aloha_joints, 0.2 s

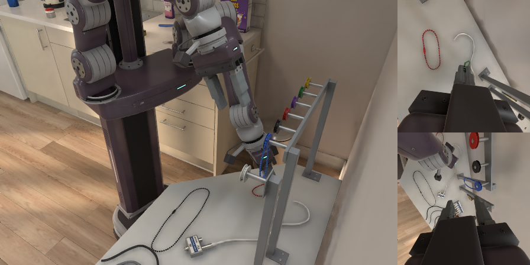R joints -11 11 12 86 3 46 -96, 537 -93 1222, 41 11 -90, 87 25 43, 50. L joints -23 45 29 69 -50 24 127, 588 44 921, 44 16 -89, 80 -53 30, 4. Torso joints 769. Base. Camera 916 -533 1567, -60 53 -60, 67 74 -1
[-0.397, 0.782, 0.513, 1.199, -0.879, 0.419, 2.216, 0.04, -0.185, 0.184, 0.213, 1.508, 0.045, 0.795, -1.684, 0.53, 0.769, 0.000, 0.000, 0.000]

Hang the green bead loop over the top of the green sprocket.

[-0.406, 0.657, 0.570, 1.258, -0.912, 0.438, 2.326, 0.07, -0.184, 0.146, 0.220, 1.548, 0.044, 0.796, -1.686, 0.53, 0.769, 0.000, 0.000, 0.001]
